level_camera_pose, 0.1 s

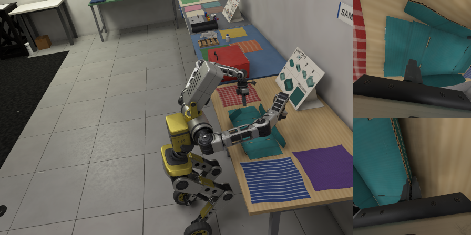R 427 1170 1365, -26 97 -3, 96 26 11, 2. L 299 1128 1577, 3 95 -31, 10 -31 -94, 0. Base. Camera 2006, -9 59 80, 99 15 0
R607793591474597497596526511002 L575782644503595469510469406000 B500500500

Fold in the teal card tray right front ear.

R607793591474597497596526511000 L584781645503595469510469405000
